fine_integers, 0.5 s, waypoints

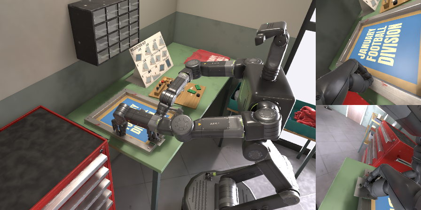R 465 103 57, -12 8 -99, 58 82 0, 0, tips 13 51 120, 21 46 123, 3 59 126, -12 47 119, -28 52 110. L 654 96 40, -7 15 -99, -49 85 16, 0, tips 12 -43 123, 21 -45 123, 5 -48 124, -12 -51 122, -28 -88 110. Base. Camera 336 986 975, 12 -78 -61, -98 -19 5
46538,10251,5712,-9071,-28645,-641,0,1280,5057,12007,2100,4627,12267,343,5920,12576,-1217,4742,11889,-2768,5233,10956,65401,9558,3995,7999,-29971,-2507,0,1245,-4342,12287,2091,-4476,12322,527,-4822,12373,-1209,-5071,12168,-2760,-8802,10960,0,0,0

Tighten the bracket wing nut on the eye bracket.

46925,10439,5785,-11562,-27788,-836,56,2080,8008,10019,1922,3092,11394,453,4528,11934,-1173,4651,11915,-2761,5229,10957,64956,9979,2080,7970,-29815,-2634,58,2105,-8235,9817,1863,-2650,11211,494,-3829,11828,-1216,-5118,12176,-2747,-8747,11009,8,-4,0
